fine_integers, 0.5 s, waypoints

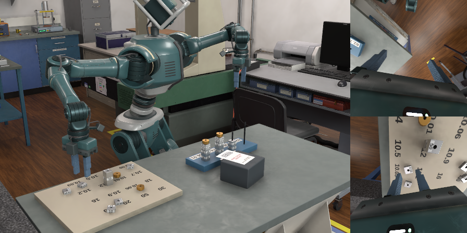R 85 -669 73, -1 0 -100, 100 -10 -1, 36. L 381 169 210, 0 0 -100, 0 100 0, 110. Base. Camera 879 -1665 678, -39 86 -32, 91 41 -1
8503,-66932,7270,-23266,-21055,64,3639,38087,16887,20960,-27,31408,-3,11000,0,0,0

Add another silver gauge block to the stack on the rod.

8325,-67125,3383,-23143,-21137,170,3639,38094,16892,20962,-26,31412,4,11000,-5,-14,-1
